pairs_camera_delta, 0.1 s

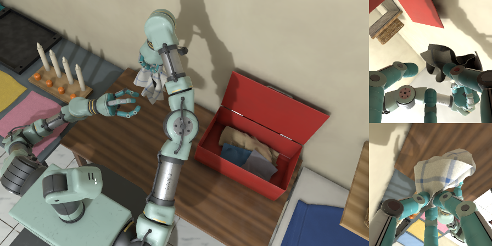R -112 -196 1112, -20 30 93, -47 81 -36, 3, tips 0 -9 148, 6 6 148, -9 7 149. L -189 -82 1231, 97 -11 -23, 2 -86 51, 39, tips 0 28 146, 24 -14 147, -24 -14 147. Base. Camera 1232, 10 -51 -85

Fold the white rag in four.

R: position x=+0 y=+0 z=+0 grip=+14 thumb thumb_x=+0 thumb_y=+21 thumb_z=-12 index index_x=-24 index_y=-16 index_z=-18 middle middle_x=+24 middle_y=-15 middle_z=-18 | L: position x=+0 y=-2 z=-3 rotation rx=-0.1 ry=+0.0 rz=+0.0 grip=+1 thumb thumb_x=+0 thumb_y=+1 thumb_z=+1 index index_x=+0 index_y=+0 index_z=+0 middle middle_x=+0 middle_y=+0 middle_z=+0
